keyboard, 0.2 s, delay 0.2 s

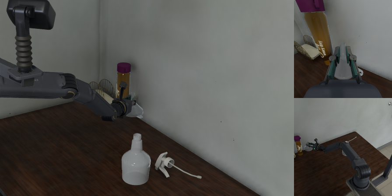R -18 850 1894, 38 11 92, 93 0 -38, 17. Camera 967, 2 41 91, 100 -5 0

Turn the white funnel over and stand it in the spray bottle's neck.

> k1 x5
